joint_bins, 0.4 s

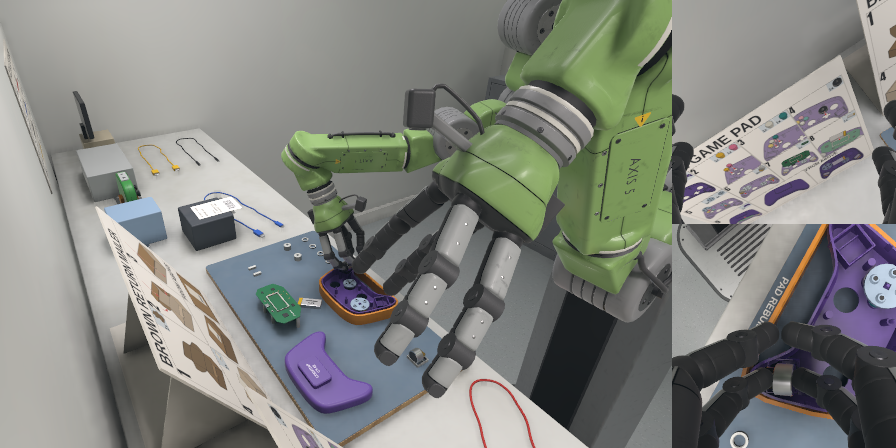R joints 3 -8 71 30 77 -148 10, 446 -151 71, -34 28 -90, 63 78 0, 1, tips 18 -10 145, 18 7 144, -18 12 146, -18 -16 147. L joints 23 6 58 93 119 159 169, 554 361 401, 64 12 -76, -16 -94 -29, 126, tips 18 74 147, 18 -74 147, -18 -74 147, -18 74 147. Torso joints 767. Base. Camera 654 596 622, -19 -84 -51, -98 22 0

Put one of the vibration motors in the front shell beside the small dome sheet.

128 128 126 129 127 130 128 3 128 128 128 128 128 128 128 128 128 128 128 128 128 128 128 128 128 128 128 255 128 128 128 128 128 128 128 128 128 128 128 128 128 128 128 128
